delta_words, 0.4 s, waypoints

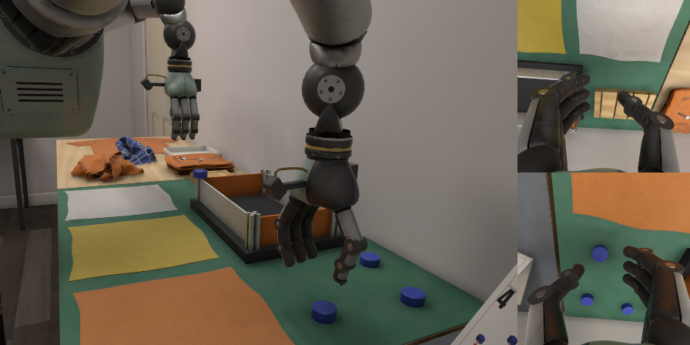R 93 245 515, 0 100 0, -62 0 78, 55, tips 0 -37 145, 23 35 147, 0 36 147, -23 36 147. L -195 144 1028, 0 100 0, -45 0 89, 39, tips 0 29 145, 23 -27 147, 0 -28 147, -23 -27 146. Base. Camera 330, 1 23 97, 100 -4 0

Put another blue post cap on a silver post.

R right 10 down 57 near 1 cw 12 close 1t500500500i500500500m500501500r500500500 L right 0 open 1t500500500i500500500m500500500r500500500 B500500500
